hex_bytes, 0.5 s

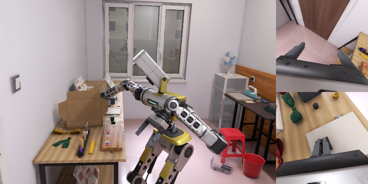R -307 751 2119, 0 77 63, 99 9 -11, 7. L 43 485 959, -65 68 -34, -46 1 89, 110. Base. Camera 800, 1 26 97, 100 -3 0

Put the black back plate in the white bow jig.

7A77DF81975897F751FFF800800800800800800000800800800
